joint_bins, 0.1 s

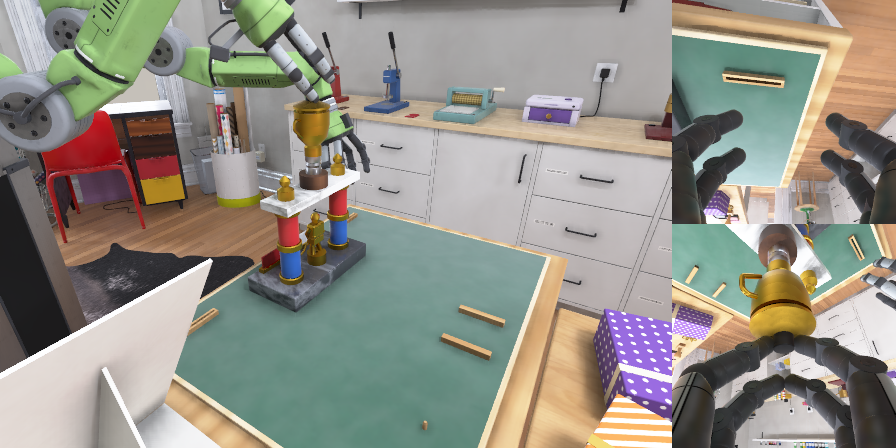R joints -7 0 48 93 51 -128 -47, 603 -108 349, 61 18 -77, -23 97 4, 13, tips 18 -14 146, 18 15 146, -18 7 144, -18 -7 144. L joints 1 6 61 21 35 -78 -100, 670 151 113, 38 -20 -90, 48 88 0, 68, tips 18 42 146, 18 -42 146, -18 -42 147, -18 42 146. Torso joints 834. Base. Camera 621 -734 424, 1 90 -45, 100 -2 -1

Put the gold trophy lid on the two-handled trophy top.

128 128 127 128 127 129 127 1 128 128 128 128 128 128 128 128 128 128 128 128 128 128 128 128 128 128 128 137 128 128 128 128 128 128 128 128 128 128 128 128 128 128 128 128
